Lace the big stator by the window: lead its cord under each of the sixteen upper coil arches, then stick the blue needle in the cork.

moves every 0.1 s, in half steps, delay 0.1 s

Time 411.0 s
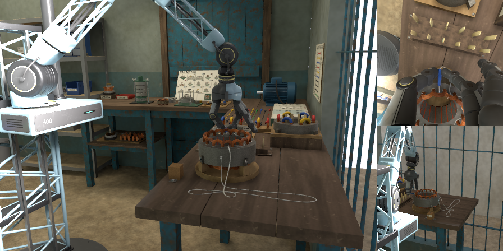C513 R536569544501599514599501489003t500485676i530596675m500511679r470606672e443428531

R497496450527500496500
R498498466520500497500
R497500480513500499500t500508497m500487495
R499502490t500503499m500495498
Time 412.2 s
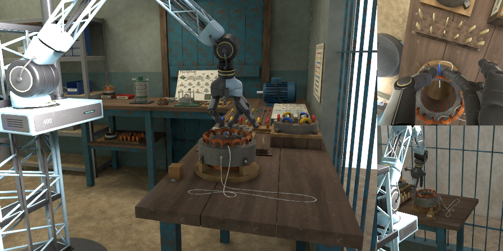C513 R535562534502598520600499491013t500480676i530600674m500517678r470608670e439425519

R492502443472502491500t500501500i500515490r500509493
R494524450476500495500t500501500i500511492r500508494
R496538465483500500500i500509494
R497538480i500506495r500508493
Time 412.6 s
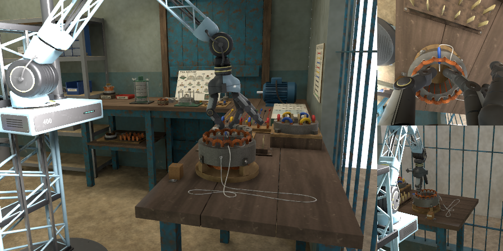C513 R534563524507600502599494491013t500481676i530617662m500517678r470618663e436422526

R497524489i500505496r500505495
R499510496i500504497
R499506499
hold
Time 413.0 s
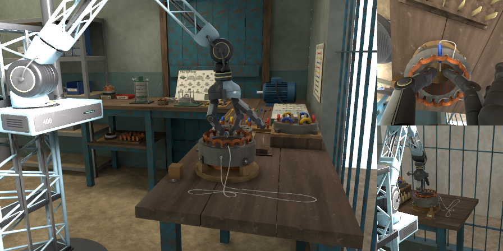C513 R533567522506600500599494491012t500481676i530625657m500517678r470624658e439424527

hold
R500512497499492499500
R501524499499488499500t500502500m500498500
R501524499499490499500t500505500m500495500
